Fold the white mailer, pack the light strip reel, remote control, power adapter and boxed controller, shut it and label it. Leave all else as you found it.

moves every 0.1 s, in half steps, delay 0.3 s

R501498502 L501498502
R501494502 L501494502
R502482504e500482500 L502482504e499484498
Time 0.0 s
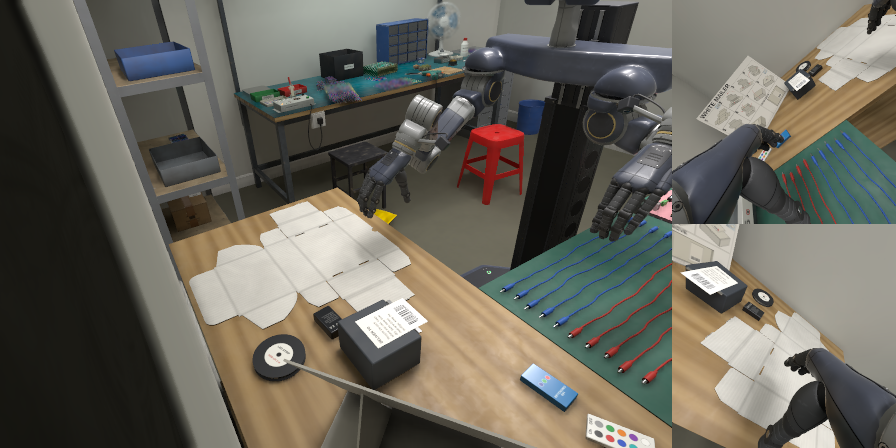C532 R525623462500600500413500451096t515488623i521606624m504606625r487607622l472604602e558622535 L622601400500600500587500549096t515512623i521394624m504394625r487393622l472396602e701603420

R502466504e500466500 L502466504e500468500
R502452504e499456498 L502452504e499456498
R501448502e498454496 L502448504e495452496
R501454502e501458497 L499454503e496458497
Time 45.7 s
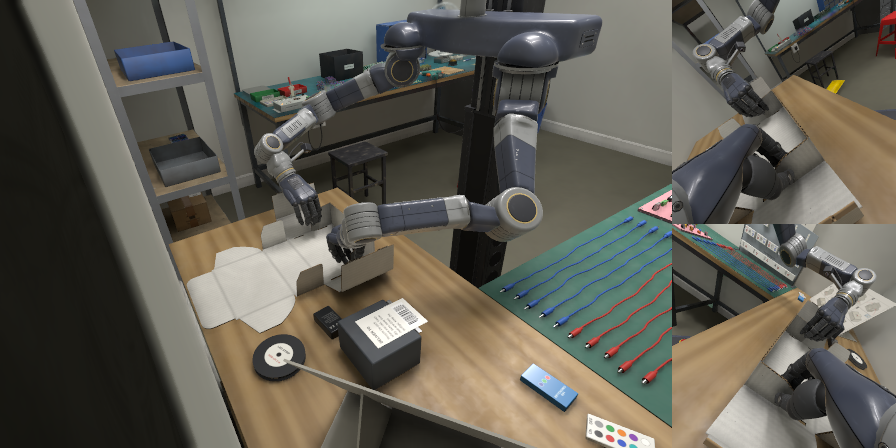C532 R474646490519598498557487419000t514541624i522555626m504554626r488548621l472551609e479592578 L502646441508598517542512410000t516461624i522448626m504448625r488455621l473451610e581606416

Rt500503499i500498499m500499499 Lt500497499i499503499m500501500
Rt500499500i501501500m500501500r500501500l500501500 Lt500501500i500499500m500499500r500499500l500499500
Rt500498500i501502500m500502500r500503500l500503500 Lt500502500i501498500m500498500r500497500l500497500
Rt500497500i500503500m500503500r500504500l500504500 Lt500503500i501497500m500496500r500496500l500496500
R503500501t500496500i500504500m500504500r500505500l500505500 Lt500504500i500496500m500495500r500495500l500495500
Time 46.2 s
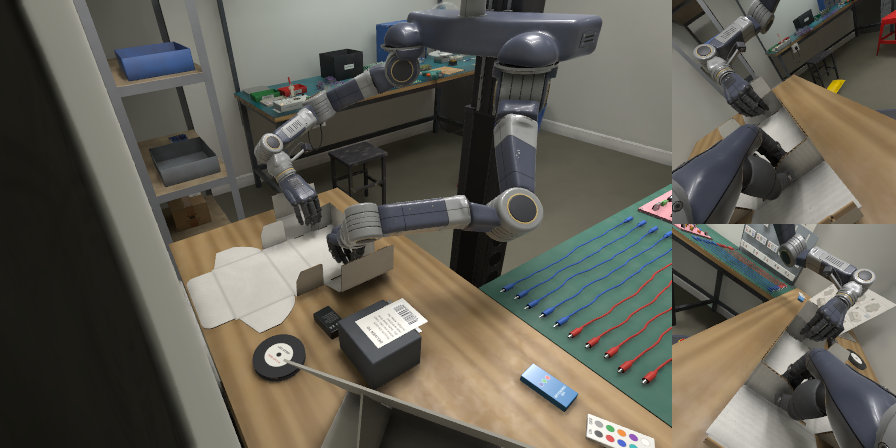C532 R474646490519598498557487419000t515541624i521555626m504555626r488548621l472551609e479592579 L502646441508598517542512410000t516461624i521447626m504448625r488455621l473451610e581607416

Rt500489500i500509499m500510499r500514501l500514500 Lt499510500i500487499m500489500r499481502l500487500
Ri500507499 Lt499508500i499490499r500483501
Ri499505500r500510501l500509500 L503500501
Ll500494500
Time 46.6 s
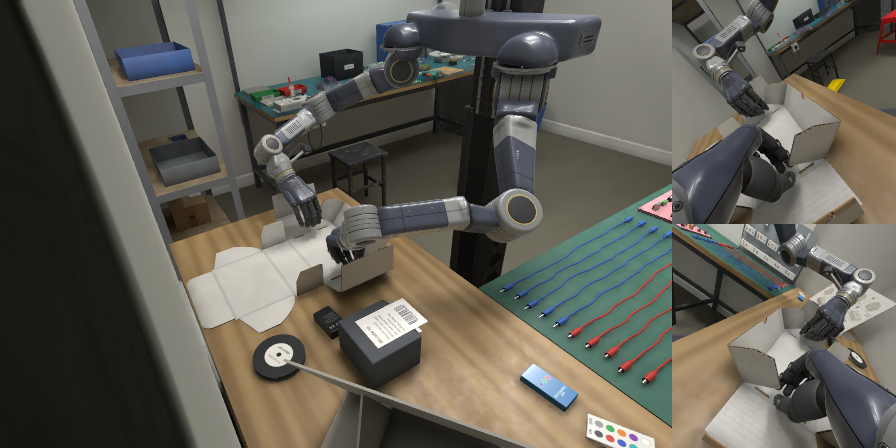C532 R474647490519598498557488419006t515538624i522559626m503558626r488552621l472555609e479593579 L502647441508598517542512410006t516464624i522444626m504444625r488451621l473446610e581607417

R501494502m501500500r499502500 L502494499t500500501
R495464503l500501500 L500464496
R489432501 L495432489
R484422499e484462495 L491420487
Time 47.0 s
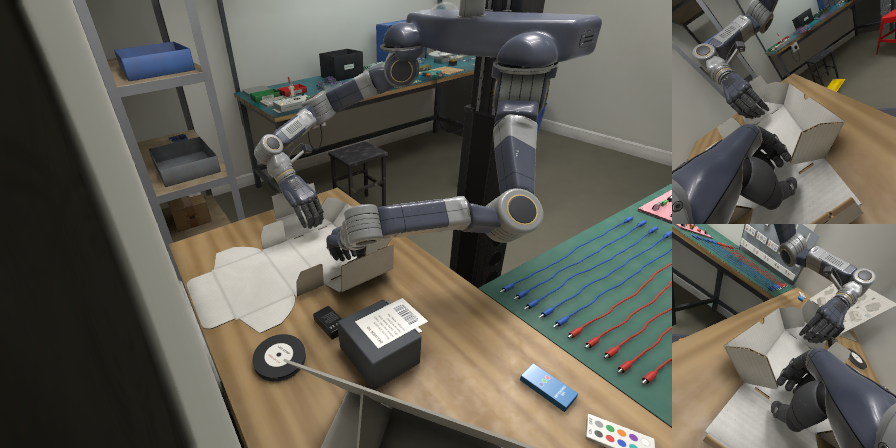C532 R474647490518598498557488419023t515528624i521566626m503566625r488565622l472567609e479593579 L502647441507598517542512410023t515472624i521434625m504435625r488434622l473434610e581607417

R477426494503500501500e480456483 L483426484499500498500
R453444474504502500500e478456453 L454446472498500496500
R431468457507504501500e479460419 L428468460497498495500
R424482449507502501500e486464402 L419482460495496494500
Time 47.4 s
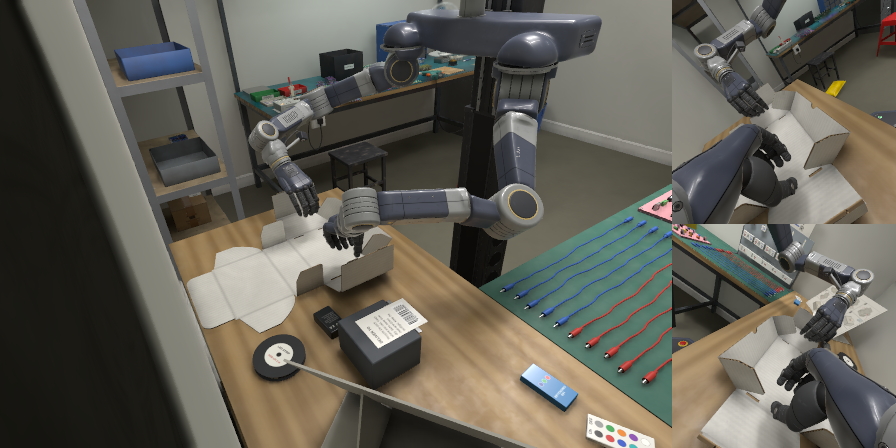C532 R471635490518598498557488419023t515528624i521566626m504566625r487566622l472568609e477587579 L500635439507598517542512410023t515472625i521434625m504435625r488434622l473432610e579602414

R430486451507502501500e496466394 L423486463495496494500
R445504463505502502500e505478403 L440506470495498496500
R463536476504502503500 L460536480
R480542488 L479542490496498500500
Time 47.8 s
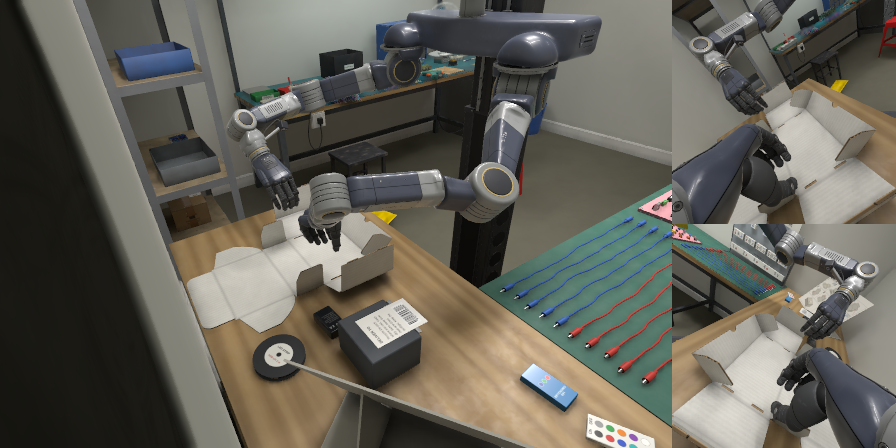C532 R457627482518598502556491418023t515528624i521566626m504566625r487566622l472568609e473578564 L487627431511598515544508411023t515472625i521434625m504435625r488434622l473432610e563589414

L494520496
R503502501 L503502501498500501500
hold
hold
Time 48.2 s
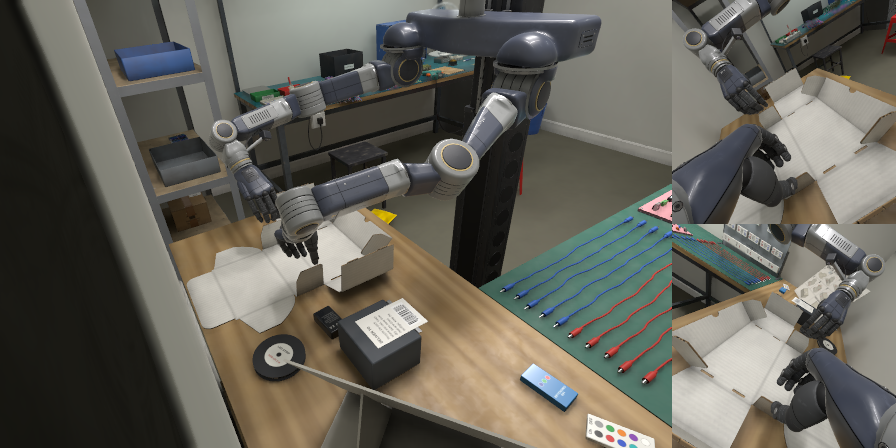C532 R448632475518598505555494417023t515528624i521566626m504566625r487566622l472568609e475576547 L476632426514598513545506411023t515472625i521434625m504435625r488434622l473432610e549581422

hold
hold
R504500503 L505500502
hold
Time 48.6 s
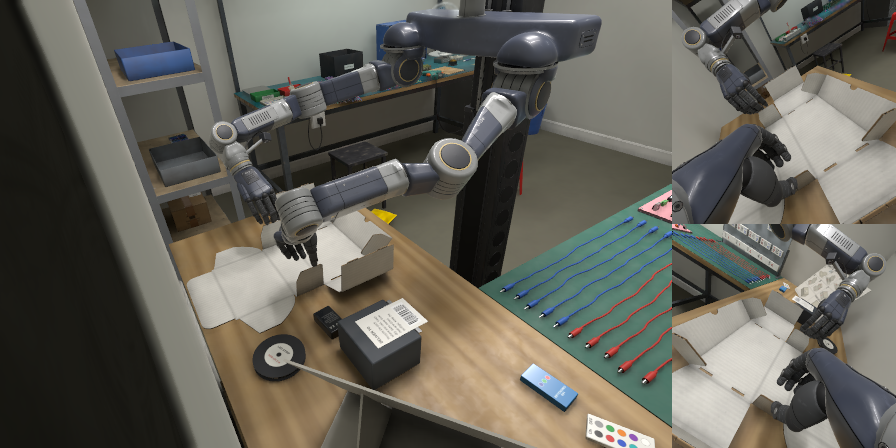C532 R448632475517598505555494417023t515528624i521566626m504566625r487566622l472568609e475576547 L476632426513598512545505411023t515472625i521434625m504435625r488434622l473432610e549581422

hold
R503502501 L504502503
R500522500 L503522501
R499544498501500502500 L502544499500498500500
R501550497 L502550499
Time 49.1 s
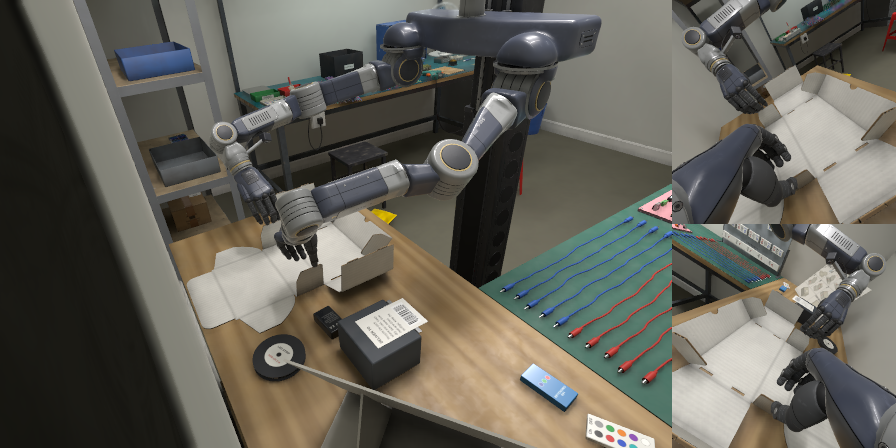C532 R448632475517598505555494417023t515528624i521566626m504566625r487566622l472568609e475577547 L476632426513598512545505411023t515472625i521434625m504435625r488434622l473432610e549581422

R503542501 L504542500
R504524503 L505522502
R504506503500500500500
hold
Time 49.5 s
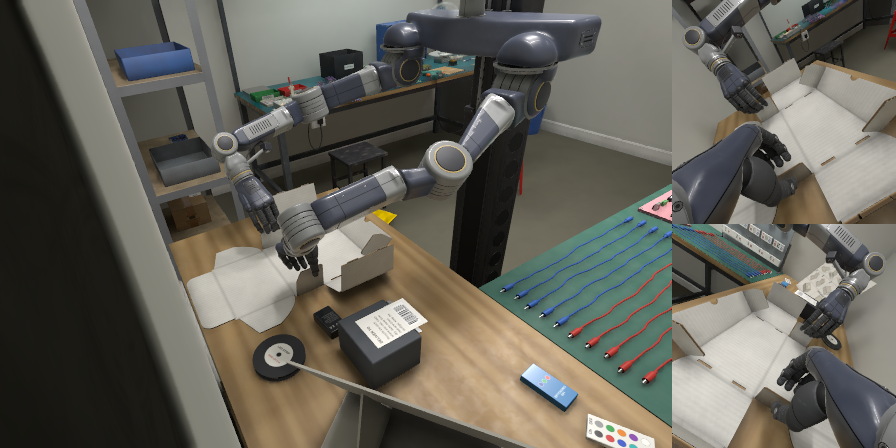C532 R447640475517598505555495417023t515528624i521566626m504566625r487566622l472568609e476580543 L476640425513598513546505411023t515472625i521434625m504435625r488434622l473432610e547583425

L505498504
hold
hold
hold
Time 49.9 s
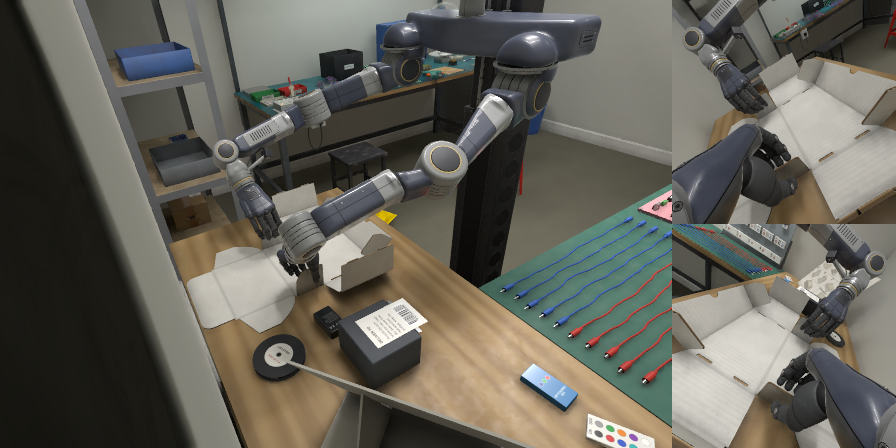C532 R447644475517598505555495417023t515528624i521566626m504566625r487566622l472568609e477581541 L476644425513598513546505411023t515472625i521434625m504435625r488434622l473432610e546584426

hold
R505496504
R506496504 L505494504
R505496502
hold
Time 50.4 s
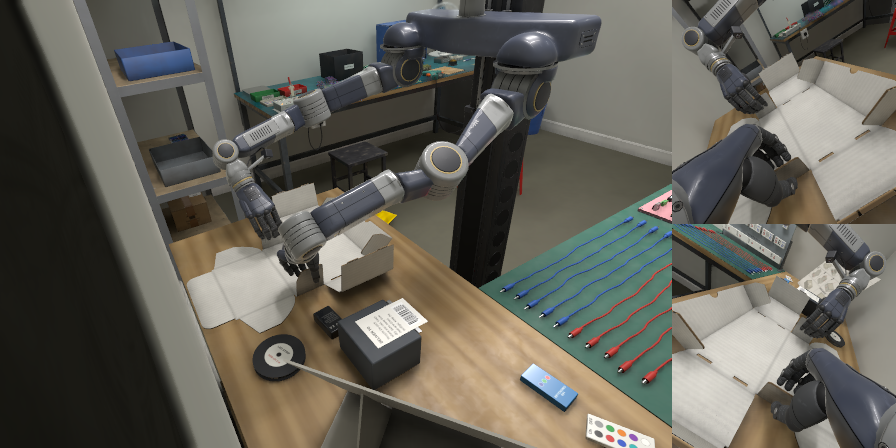C532 R447644475517598505555495417023t515528624i521566626m504566625r487566622l472568609e477581541 L476644425513598512546505411023t515472625i521434625m504435625r488434622l473432610e546584426

hold
hold
Rt500505500i500493499m500496500r500495500l500495500 Lt500494500i500504500m500504500r500505500l500505500
hold
Ri500494500m500496500r500495500l500495500 Lt500494500i500504500m500504500r500505500l500506500
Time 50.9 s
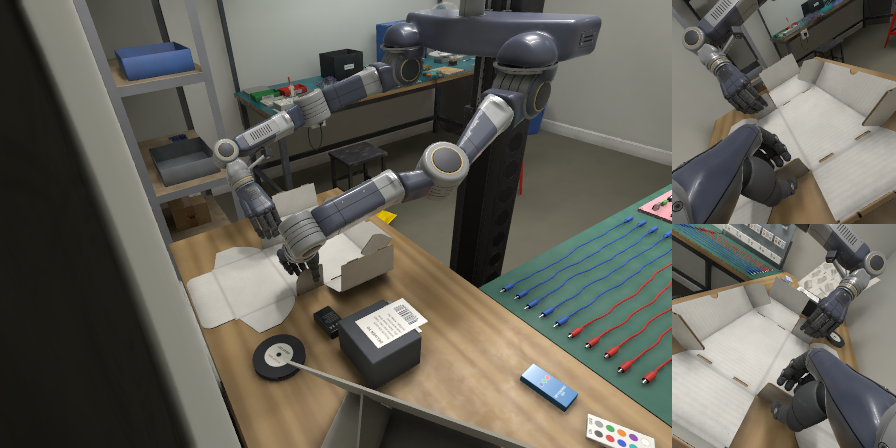C532 R447643475517598506555495417023t515528624i521566626m504566625r487566622l472568609e477581542 L476643425513598512546505411023t515472625i521434625m504435625r488434622l473432610e547584426

Rt500504500i500496500m500496500r500495500l500495500 Lt500495500i500505500m500505500r500505500l500506500
Ri500496500m500496500r500495500l500495500 Lt500495500r500505500l500506500
Rt500504500i500495500m500495500r500494500l501495500 Lt500495500i500505500m500505500r500505500l500506500
Rt500504500i500495500m500495500r500494500l501495500 Lt500495500i500505500m500505500r500505500l500506500
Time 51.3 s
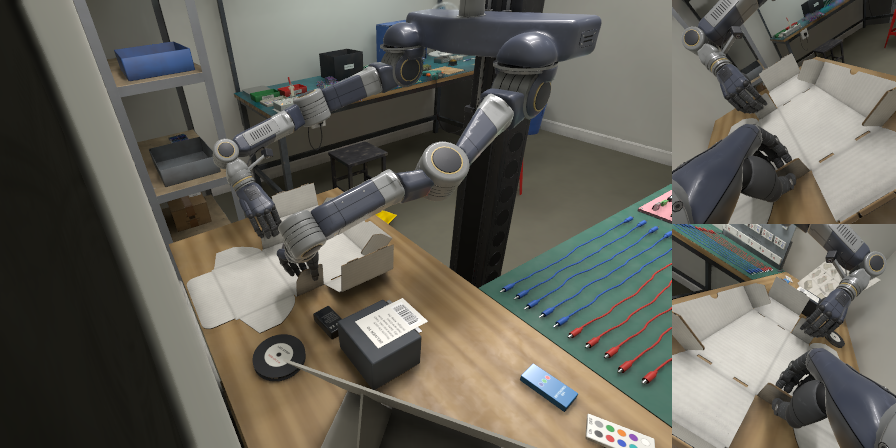C532 R447643475517598505555495417013t515533624i521559625m504562625r487561622l472563609e477581542 L476643425513598512546505411012t515466625i521438625m504439625r488439622l473438610e547584426

Rt500504500i500495500m500495500r500494500l500495500 Lt500495500i500505500m500505500r500505500
Rt500504500i500496500m500495500l500496500 Lt500497500i500505500m500505500r500504500
Rt500501500i500498500m499500500r500497500l500496500 Lt501491497i499504499m500502499l500502499
Rt502517493i499490496m500497498r500497500l500496500 L505500502t503473488i499512495m500505497r501504498
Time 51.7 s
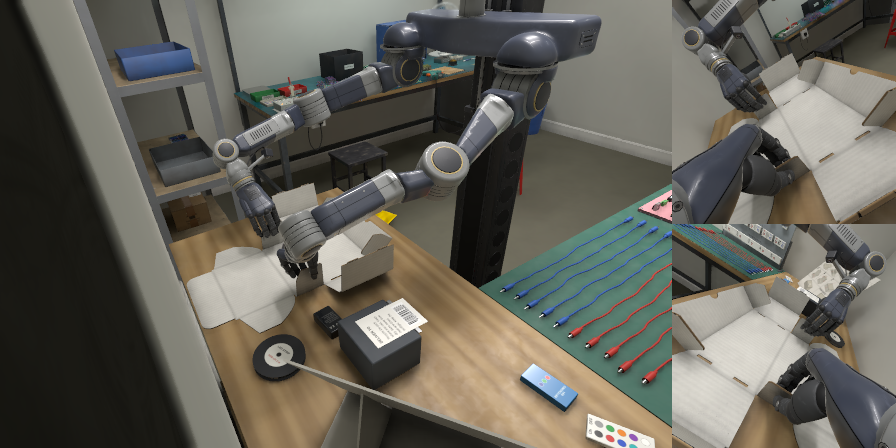C532 R447643475517598506555495417003t515537624i521554626m504556625r487553622l473556609e477581542 L476643425513598512546505411001t515461625i521444626m504445625r488446622l473445610e547584426

Rt504533483i498482491m500493496 Lt506459476i498519490m500509494r501506497
Rt507542473i498476486m501490494r502492496 Lt506456472i498522488m501512493r501507497
Rt506540475r502492496 Li497523487m501513493r501507497l500501500
Rt506540476i497474487m501490495r502491495l500499500
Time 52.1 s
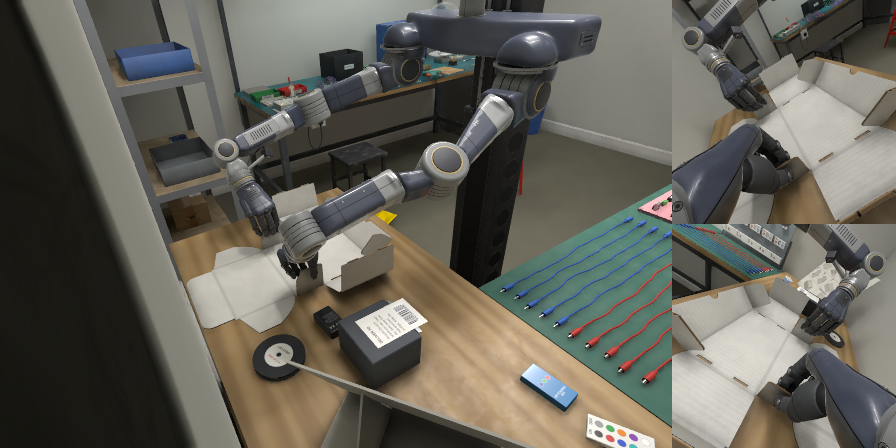C532 R447643475517598505555495417000t515539624i521552626m504553624r487551623l472551609e477581542 L476643425513598512546505411000t515459625i522446626m504446625r488447622l473448609e547584426

hold
R505498504497502504500i498474486 L506498504497500504500t506458473
R508496507495502512500 L512496505495498512500
R512494510490502516500e485508573 L515494508491498518500e566536457
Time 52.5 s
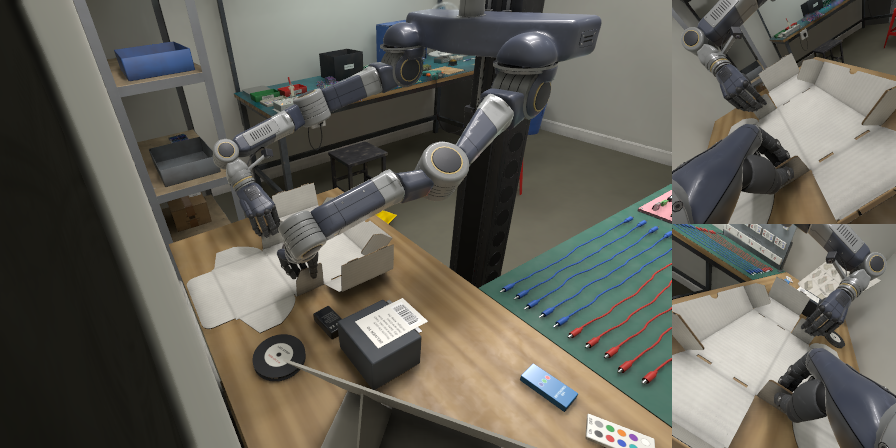C532 R447643475517598505555495417000t515541623i521552626m505552624r487551622l472550609e477581542 L476643425513598512546505411000t515458624i522446625m505446625r488447622l473449609e547584426

R514494511487502518500 L515494508489498519500
R515494512485502523500 L518494509488498524500
R517494511481502530500 L519494511486498530500
R520494512478502531500 L522494511483496533500r501509496
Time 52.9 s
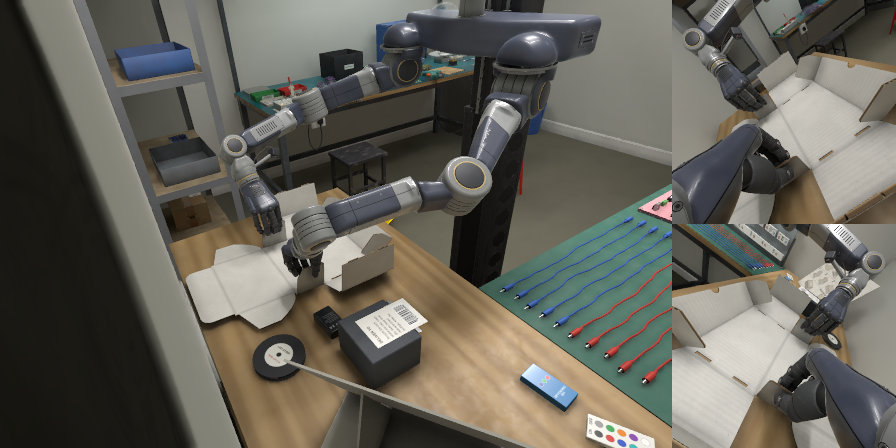C532 R449643475509600500555495417000t515540624i521552626m505552624r487551622l472549609e475582552 L478643426504600507545505411000t516457624i522446625m505446625r488447622l473449609e556590419

R521496514478504531500e513518579 L522494513483496533500
R522498513478504531500 L522496513483498533500
R522500513479502533500 L520500512482498536500
R521502514479502533500 L520502512482498536500e570546518
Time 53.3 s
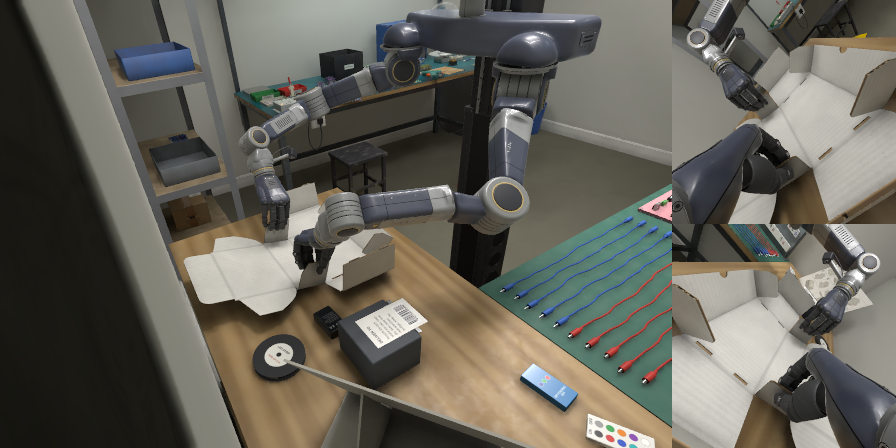C532 R451642477487598486555495417000t515540623i521552626m505552624r487551622l472549609e476586570 L481642428481598496546505411000t515457624i522446625m505446625r487447623l473449609e573599414

R520502512478502531500 L522500511482498534500t506458474i497523489r502511495
R520504512478502531500t506539476r503489495e533528551 L522502511483498533500
R520506512478502531500 L520506512484496535500
R520508512478504531500 L520508512482496536500
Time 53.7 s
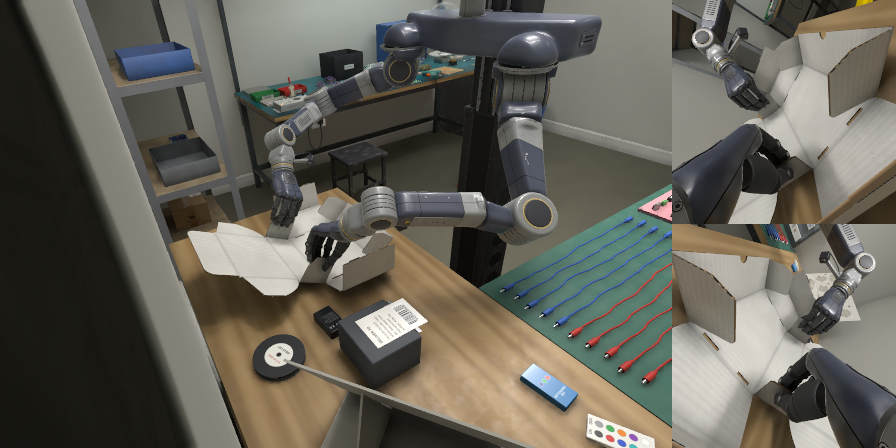C532 R455641480463589471555496417000t515540624i521552626m505552625r486551623l472549609e481591586 L484641430457588483545505411000t515458624i522446625m505446625r487446623l473449609e589609417

R519508511480504531500 L519508511483498533500
R513506507486502521500 L513504507489498523500
hold
R500502500499500503500 Li497522488r502512494
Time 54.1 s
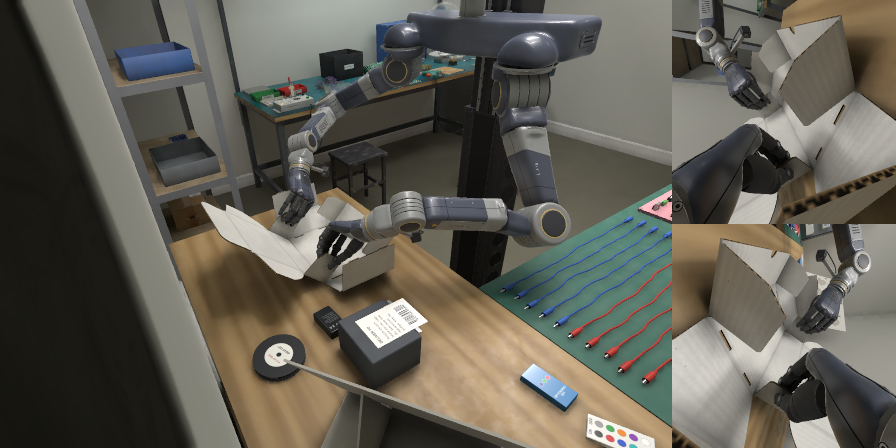C532 R459642481444572459555495417000t515540624i521551625m505552625r488552623l472549609e489598597 L488642432436571471546505411000t515458624i522447625m505446625r487446623l473449609e603621427

L500500500
hold
Rt506539477i498476487r502488493 Lr503513493
hold
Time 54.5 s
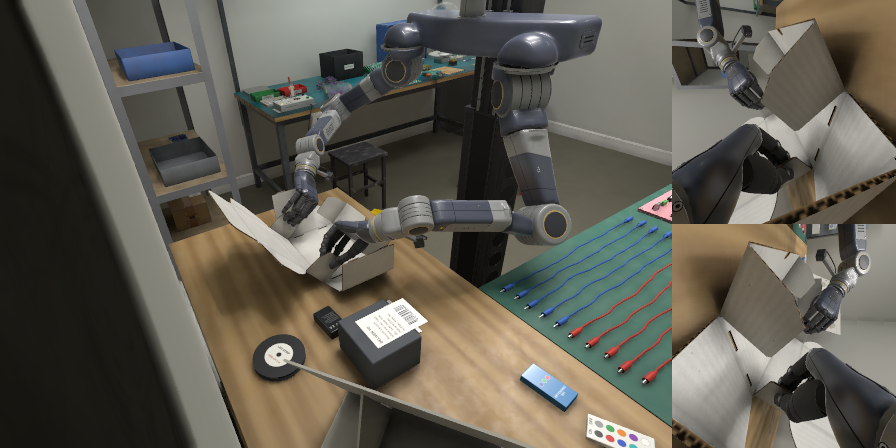C532 R459642482439566456555496417000t515540623i521551625m505552625r488552623l472549609e493602600 L488642432432566469546505411000t515458624i522447625m505446625r486446623l473449609e607625434

L500498500
Rr501489494 L499500498
hold
hold
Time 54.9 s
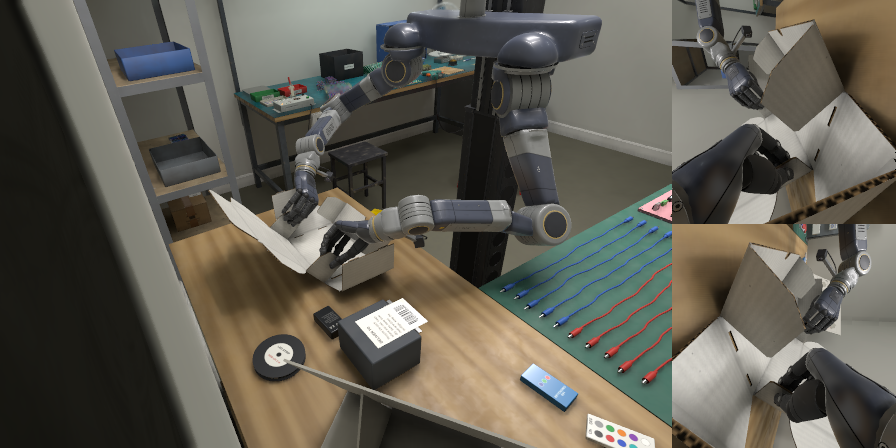C532 R459642482439566456555496417000t515540624i521551625m505552625r488552623l472549609e493601600 L488642432432566469545505411000t515458624i522447625m505446625r486446623l473449609e607625434

R512506505506502499500 L509504509496496493500
R523514511515502499500t505533482i498480490m500491495r501490494 L514512520493494486500t504464480i498518491m500511494r503512494
R526518511516502492500t504527488i499484493m500494497r501492495 L517518520498496483500t503470486i498514494m500509496r502510495
R527524509516502483500t503523491i499486494m500496498r501494497 L517522520508496480500t503474488i499512495m500507497r502508496
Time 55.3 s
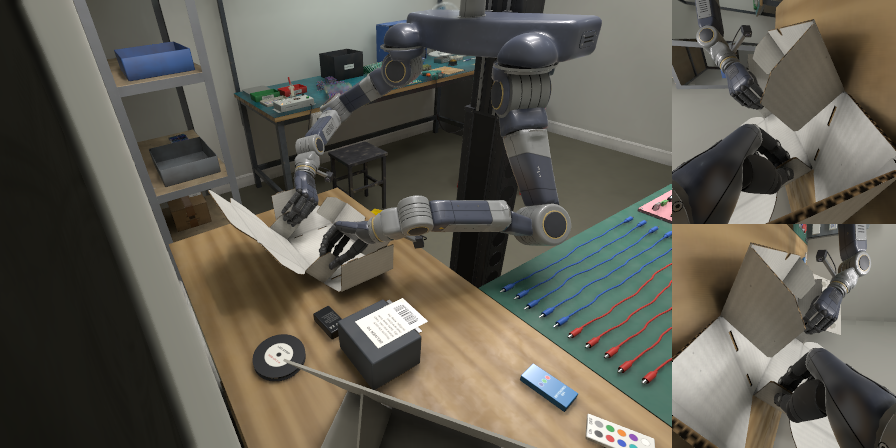C532 R459643482439566457555496417000t515540624i521551625m505552625r488552623l472549609e493601599 L488643432433567468546504411000t515458624i522447625m505446625r486447623l473449609e607625433

R523530506518502477500t504520492i500487495m500497499r501496498 L515528517514498475500t503477490i500510496m501505498r501507497
R518532504517502476500t505519493i501488495m500498499r501497499l501499499 L514530513516498474500t504478491i500508497m501504498r501505498
R508522503510502484500t505517493i499490495r500498499 L507522505510498484500t504480492r501504498
Rt504516494i499489495m500499499 L503512501505500493500t504481493m500504498
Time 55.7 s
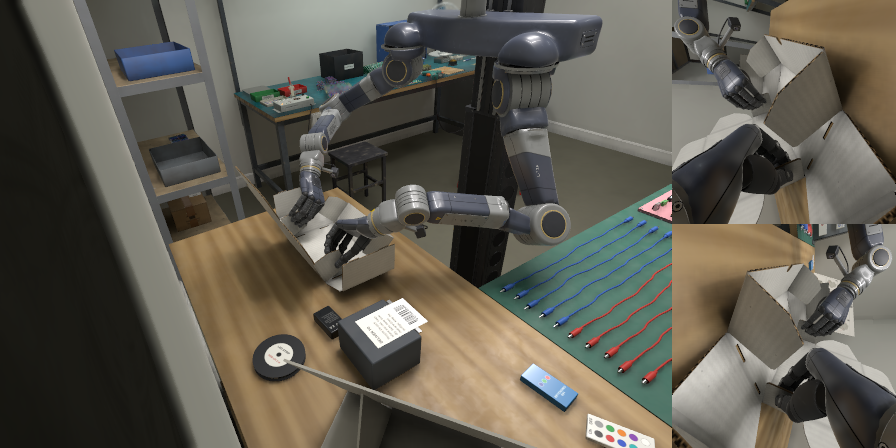C532 R465645484444575465555502416000t513539624i520552626m504551624r488550620l472550609e492601598 L492645437442575467548498412000t513460625i521447625m504447625r487449621l473448609e606625433

R501508502t504514495r500499499 Lt504483494
Ri499489496l499501500 Li500509497m500503499r501503499
Rt504517494i499488495m500498499 Lt503487495i500507497r500502499
Rt506529486i498481491m501494498r501497499l499500500 Lt501495499i500503499m500501500r500501500
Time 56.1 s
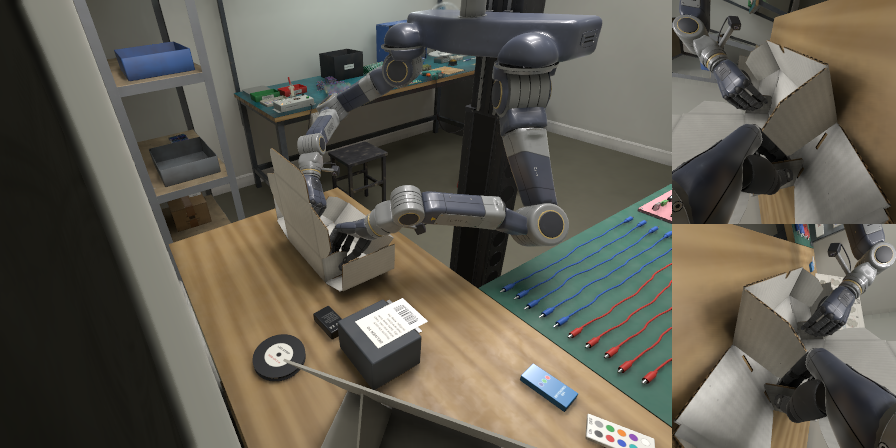C532 R467648485450581470554502416000t514539624i521553626m504552624r487550620l473549609e490600596 L493648438449581471548498412000t514459625i521445626m504447625r488449621l473449609e603623430

R501508502t508540477i498474487m501491496r501496498l501499500 Lt500501500i499500500m500499500r500499500l500499500
Rt508540476i497474486 Lt500502500i499498500m500498500r500498500l500498500
Rm500491495l501499500 L503500501t500503500i500497500m500497500r500497500l500496500
Ri497473485 L517474511t500503500i500495500m500496500r500496500l500495500e509494495
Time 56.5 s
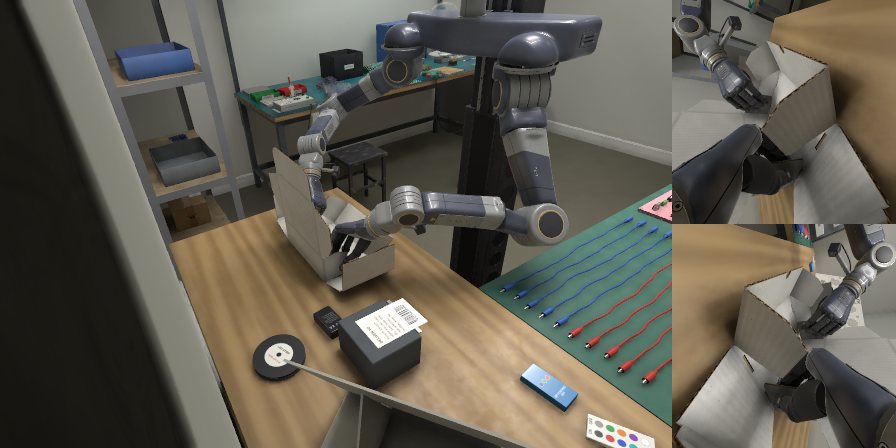C532 R467649485450581470554502416000t515540624i522552626m504552624r488550620l472550609e490600596 L494649438450581471548498412000t514460625i521445626m504447625r488448621l473449609e603623430

Rr500497499 L536442522t500511499i500490500m500489500r500490500l499489500
Rl500499500 L545430526503500496500t501510499m500491500r500490501
L543432523506500490500t501507499i500495499r500492501l500491500
L532450515513502482500t501502500l500494500
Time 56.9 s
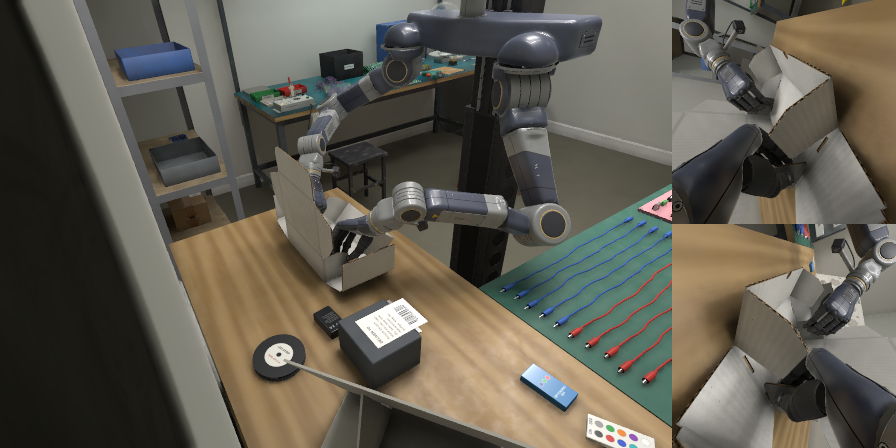C532 R467649485450581470554502416000t515541624i521553626m503551624r488550620l473549609e490600596 L496645439450582471548499412007t514464625i521441626m504442625r488444621l473444609e604623430

L522468507520504474500r500498500
L514480502523506470500
L512484501523506470500
L510488502523504470500
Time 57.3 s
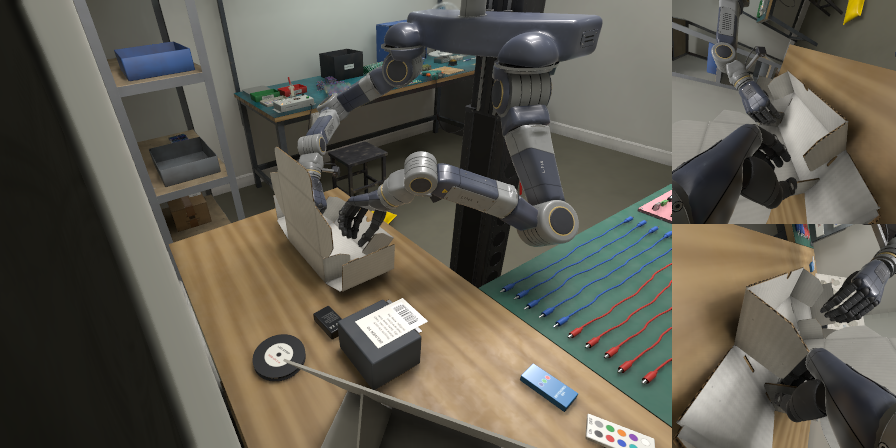C532 R467649485450581470554502416000t515541624i521553626m503551624r487550620l472549609e490600596 L505633444458588478547500412023t515472624i520434625m504434625r488435622l473433609e605619426

L509490500523504470500
L509490500523504470500e465468475
L508492498522504469500
Rm502491496r501498500l500498499 L508492498522504469500
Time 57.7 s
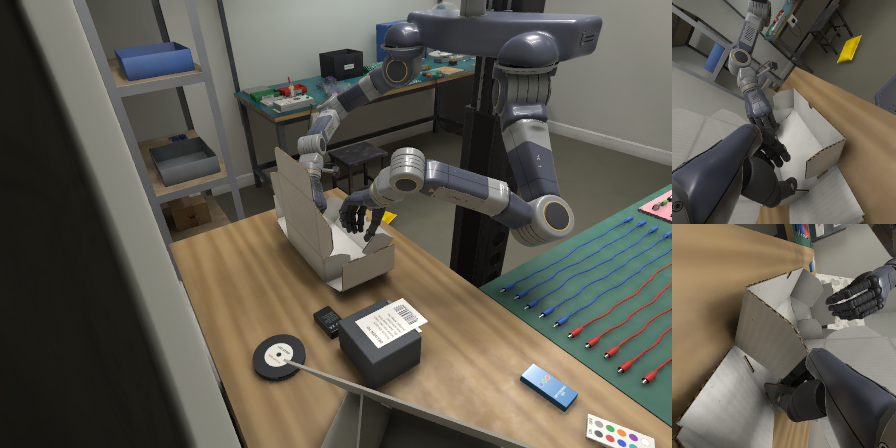C532 R467649485450581470554502416000t515541624i521553626m503551624r488550620l472549609e490600596 L508630445479598496544506411023t515472624i520434625m504434625r488434622l473432609e597612418

L509494500521504471500
L506496499513502482500
hold
hold
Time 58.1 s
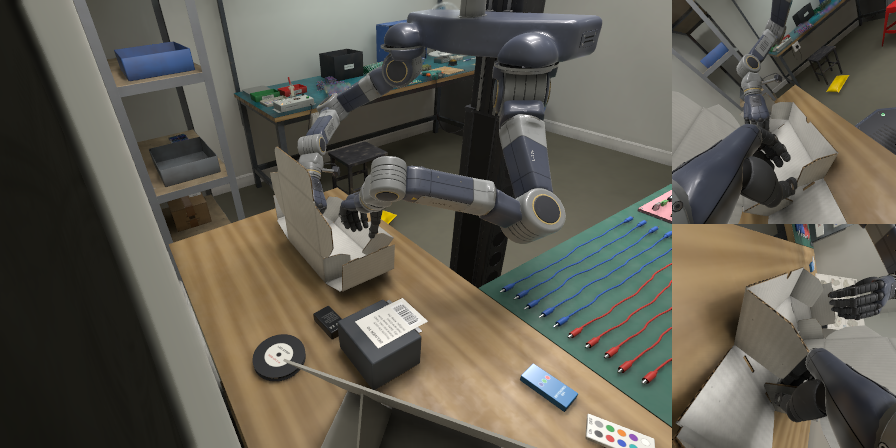C532 R467649485450581470554502416000t515541624i521553626m504551624r488550621l472548609e490600596 L511628445503599513543511411023t515472624i520434625m504434625r488434622l473432609e590606414

L501500502
hold
L499502503
hold
L501502502
hold
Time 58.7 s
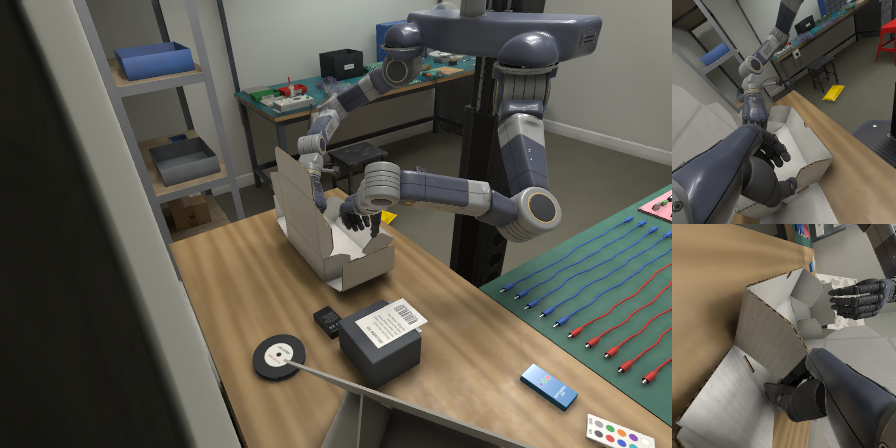C532 R467649485450581470554502416000t515541624i522553626m505551624r488550621l472548609e490600596 L511628445508598517544512411023t515472624i520434625m504434625r488434622l473432609e587605413

hold
Ri497472484m500491495l501499499
L504510503499502503500
L513530507497504508500
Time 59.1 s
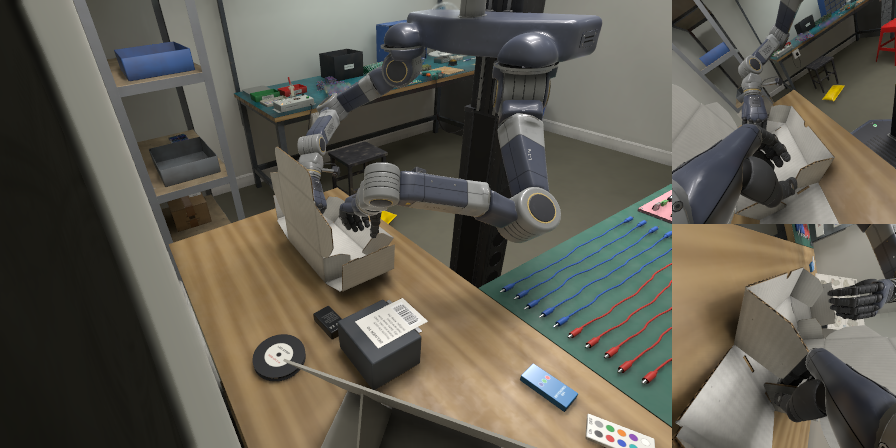C532 R467649485450581470554502416000t515541624i522553626m505551624r488550621l472548609e490600596 L511628445508598517544512411023t515472624i520434625m504434625r488434622l473432609e587605414

L516544510497502508500
L511546508
L504534507
L502516504e504500500
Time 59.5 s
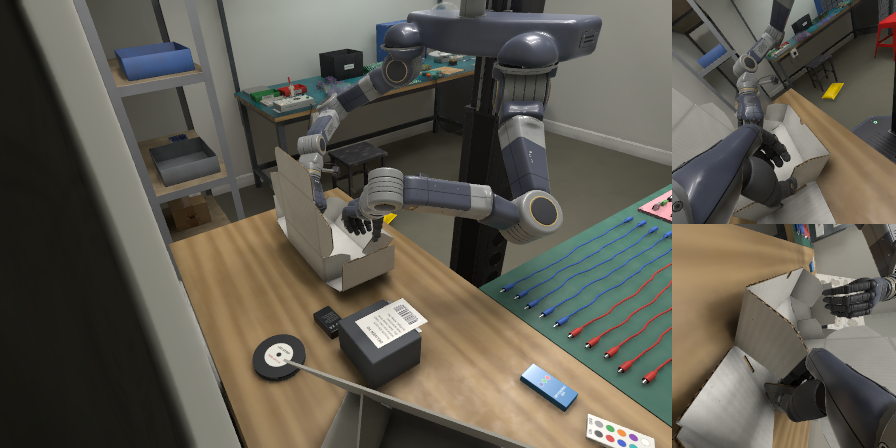C532 R467649485450581470554502416000t515541624i521553626m504551624r488550621l472549608e490600596 L513633446505599516542512410023t515472624i520434625m504434625r488434622l473432609e589608415

L501504502
hold
hold
hold
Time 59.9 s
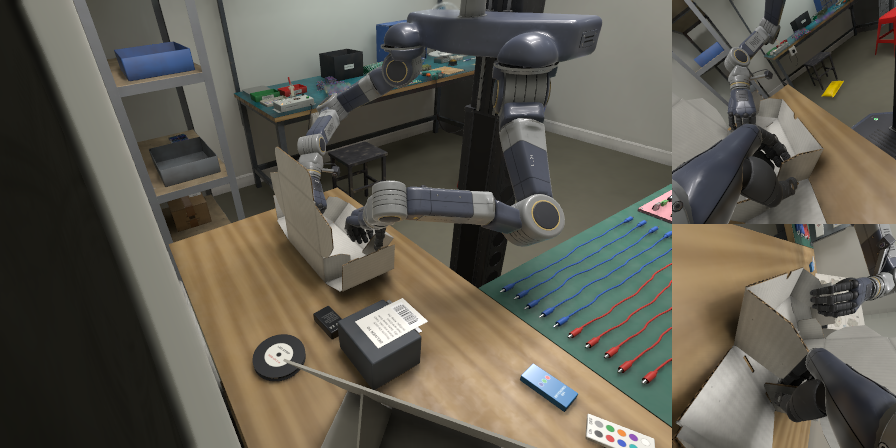C532 R467649485450581470554502416000t515541624i521553626m504551624r488550621l472549608e490600596 L513639447504599516542512410023t515472624i520434625m504434625r488434622l473432609e592611417

hold
L500498500
Rt508538477r500499500
L501498502
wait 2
Lt500496500i501501500m500503500r500503500l500503500
Lt500495500i501503500m500505500r500505500l500505500
Lt500495500r500505500
Lt500496500i500503500m500505500r500505500l500504500
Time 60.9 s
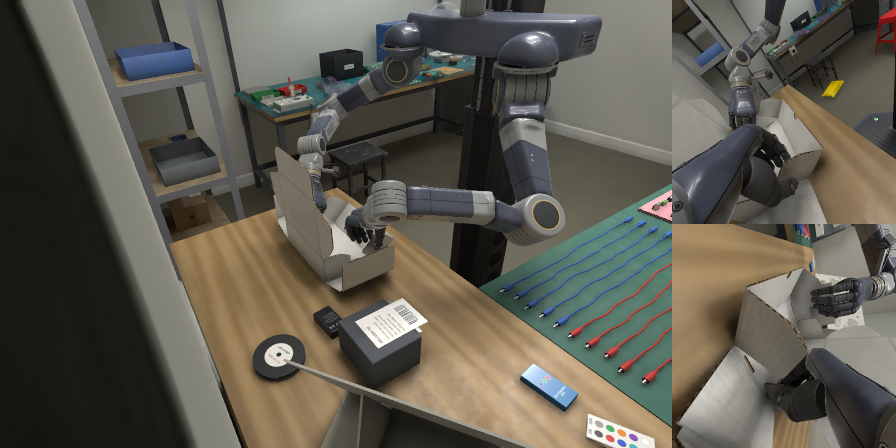C532 R467649485450581470554502416000t515541624i521553626m504551624r488551621l472549608e490600596 L513639447504599516542512410023t515472624i521434625m504435625r488434622l472432609e592611417

Lt500496500i500503500m500505500r500505500l500504500
Lt500496500i500503500m500505500r500505500l500504500
Lt500496500i500503500m500505500r500505500l500504500
Lt500496500i500503500m500505500r500505500l500504500
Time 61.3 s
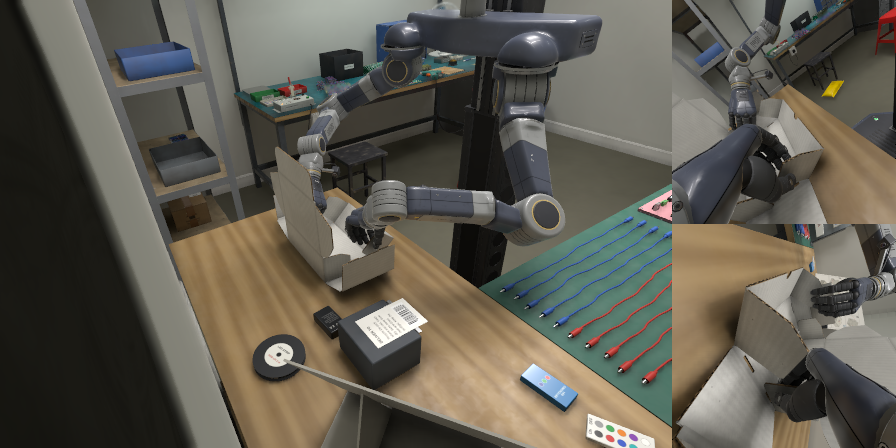C532 R467649485450581470554502416000t515541624i521553626m504551624r488551621l472549608e490600596 L513639447504599516542513410012t515466624i521437625m504441625r488440622l473438609e592611417

Lt500495500i500503500m500505500r500505500l500504500
Lt500495500i500504501l500504500
Ri497471484 Lt500500499m500500499l500504500
Lt500501499i500505500m500500499
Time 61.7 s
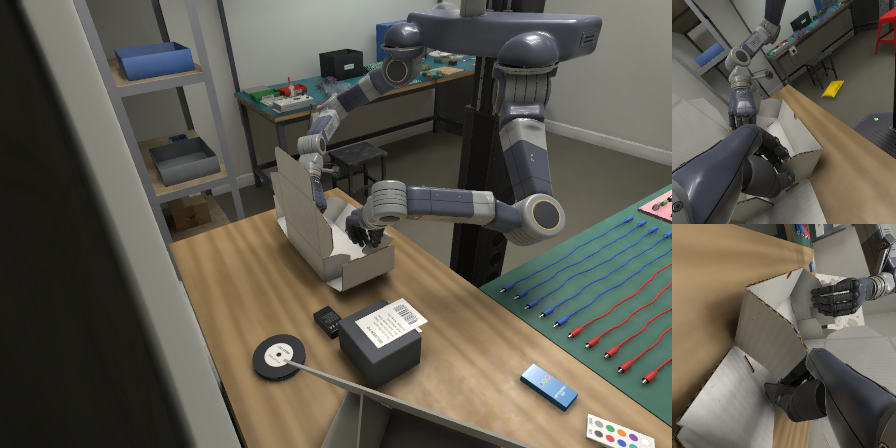C532 R467649485450581470554502416000t515541624i521553626m504551624r488551621l472549608e490600596 L513639447504599516542513410003t515462625i521441625m504447626r488447622l473443609e592611417

Lt500492497i499504498m500504498r500503500l500505500
Lt502474490i499512495m501508497
Lt505460479i498519491m501512495
Lt506456473i498523488m501514492r501507496
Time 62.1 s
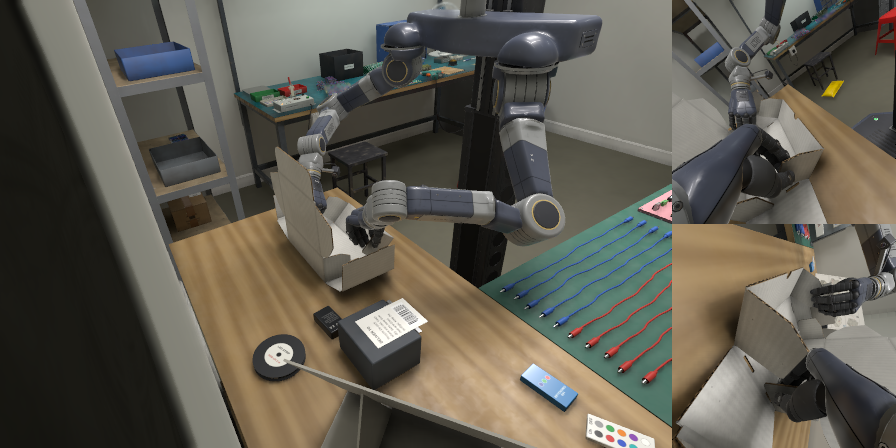C532 R467649485450581470554502416000t515541624i521553626m504551624r488551621l472549608e490600596 L513639447504599516542512410001t515462624i521445626m504447625r488449622l472447609e592611417

Lt506458474r502508496
Lm501515491
L500500500m497516491r501504498
L493502495505502488500r500503498
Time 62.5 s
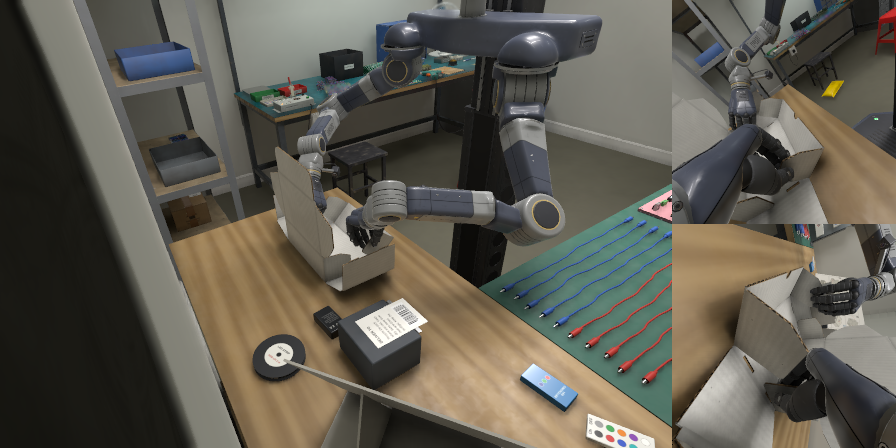C532 R467649485450581470554502416000t515541624i521553626m504551624r488551621l472549608e490600596 L513639447504599516542513410000t517458624i522445626m507447626r487453621l473451609e592611417

L484506490511504477500
L478508489512504471500
L479508490512504471500
L487506496507502483500
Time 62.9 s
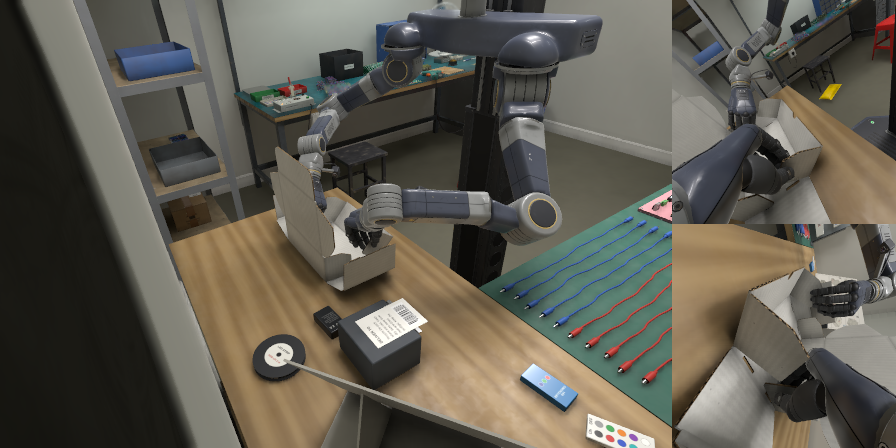C532 R467649485450581470554502416000t515541624i521553626m504551624r488551621l472549608e490600596 L512639446510598519541513410000t517458624i522445625m505448626r488454620l473451609e590610417

hold
L502500499
hold
hold
